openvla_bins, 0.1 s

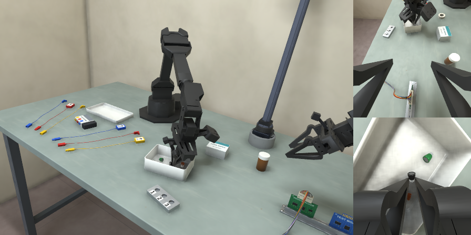R -4 144 831, -24 81 54, -24 -59 77, 10. L 290 82 630, -69 48 54, 49 -23 84, 66. Camera 1290, 8 -91 -41

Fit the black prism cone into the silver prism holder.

128 127 128 129 128 128 25 128 128 128 128 128 128 255
